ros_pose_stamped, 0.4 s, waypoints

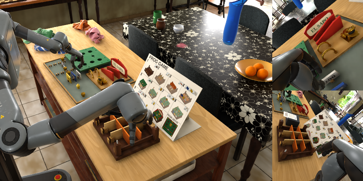R 536 -427 282, -1 1 -100, 56 83 0, 96, tips 17 -13 122, 29 106 123, 6 107 125, -18 107 121. L 393 451 90, -15 -4 -99, -94 -29 15, 17, tips 17 -30 124, 25 -63 124, 6 -64 124, -13 -40 67. Base. Camera 326 -1125 983, 23 78 -58, 96 -29 -1
right_pose: {position: {x: 0.5364, y: -0.4268, z: 0.2825}, orientation: {x: -0.290, y: -0.957, z: -0.002, w: 0.006}}
right_gripper: {position: 0.0960}
right_thumb: {thumb_x: 0.0169, thumb_y: -0.0127, thumb_z: 0.1219}
right_index: {index_x: 0.0291, index_y: 0.1060, index_z: 0.1235}
right_middle: {middle_x: 0.0056, middle_y: 0.1070, middle_z: 0.1246}
right_ring: {ring_x: -0.0180, ring_y: 0.1069, ring_z: 0.1211}
left_pose: {position: {x: 0.3928, y: 0.4514, z: 0.0905}, orientation: {x: 0.803, y: -0.591, z: -0.046, w: 0.061}}
left_gripper: {position: 0.0170}
left_thumb: {thumb_x: 0.0171, thumb_y: -0.0301, thumb_z: 0.1238}
left_index: {index_x: 0.0250, index_y: -0.0634, index_z: 0.1244}
left_middle: {middle_x: 0.0056, middle_y: -0.0639, middle_z: 0.1242}
left_ring: {ring_x: -0.0131, ring_y: -0.0403, ring_z: 0.0669}
base: {forward: 0.0000, left: 0.0000, turn_left: 0.000}

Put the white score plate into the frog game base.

right_pose: {position: {x: 0.5363, y: -0.4271, z: 0.2824}, orientation: {x: -0.290, y: -0.957, z: -0.002, w: 0.006}}
right_thumb: {thumb_x: 0.0168, thumb_y: -0.0127, thumb_z: 0.1219}
right_index: {index_x: 0.0291, index_y: 0.1059, index_z: 0.1235}
right_ring: {ring_x: -0.0180, ring_y: 0.1068, ring_z: 0.1211}
left_pose: {position: {x: 0.3919, y: 0.4503, z: 0.0559}, orientation: {x: 0.805, y: -0.588, z: -0.045, w: 0.065}}
left_gripper: {position: 0.0167}
left_thumb: {thumb_x: 0.0172, thumb_y: -0.0301, thumb_z: 0.1238}
left_index: {index_x: 0.0254, index_y: -0.0628, index_z: 0.1244}
left_ring: {ring_x: -0.0132, ring_y: -0.0402, ring_z: 0.0666}
base: {forward: -0.0001, left: 0.0001, turn_left: 0.000}
